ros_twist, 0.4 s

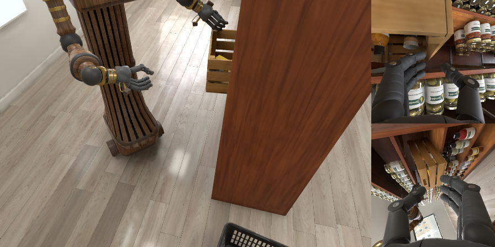R 525 -13 1044, 11 94 -33, -16 -31 -94, 29, tips 0 -24 145, 23 23 147, 0 22 147, -23 22 147. L 353 497 1087, 37 74 -57, -85 51 11, 32, tips 0 26 145, 23 -24 146, 0 -23 147, -23 -23 146. Camera 1369 -329 1715, -58 35 -74, 51 86 0

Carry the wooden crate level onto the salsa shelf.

right_twist: {linear: {x: 0.000, y: 0.000, z: 0.000}, angular: {x: 0.00, y: 0.00, z: 0.00}}
right_gripper: {position: 0.028}
right_thumb: {thumb_x: 0.000, thumb_y: 0.000, thumb_z: 0.000}
right_index: {index_x: 0.000, index_y: 0.000, index_z: 0.000}
right_middle: {middle_x: 0.000, middle_y: 0.000, middle_z: 0.000}
right_ring: {ring_x: 0.000, ring_y: 0.000, ring_z: 0.000}
left_twist: {linear: {x: -0.032, y: -0.075, z: 0.012}, angular: {x: 0.41, y: -0.46, z: -0.14}}
left_gripper: {position: 0.032}
left_thumb: {thumb_x: 0.000, thumb_y: 0.000, thumb_z: 0.000}
left_index: {index_x: 0.000, index_y: 0.000, index_z: 0.000}
left_middle: {middle_x: 0.000, middle_y: 0.000, middle_z: 0.000}
left_ring: {ring_x: 0.000, ring_y: 0.000, ring_z: 0.000}
